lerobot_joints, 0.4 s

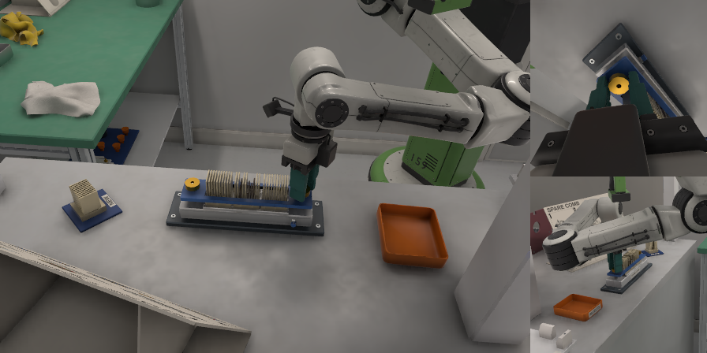R joints -90 76 87 116 -79 -99 -141, 652 196 82, 0 0 -100, 90 43 0, 29. Torso joints 377. Base. Camera 1036 653 608, -42 -64 -65, -85 52 4
{"j1.pos": -89.8, "j2.pos": 75.7, "j3.pos": 86.9, "j4.pos": 116.1, "j5.pos": -78.6, "j6.pos": -99.1, "j7.pos": -140.7, "grip.pos": 30, "t1.pos": 377.2, "forward.pos": 0.0, "left.pos": 0.0, "turn_left.pos": 0.0}

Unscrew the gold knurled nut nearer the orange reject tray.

{"j1.pos": -89.5, "j2.pos": 76.6, "j3.pos": 85.4, "j4.pos": 116.2, "j5.pos": -80.1, "j6.pos": -100.1, "j7.pos": -140.9, "grip.pos": 43, "t1.pos": 377.3, "forward.pos": 0.0, "left.pos": 0.0, "turn_left.pos": 0.0}
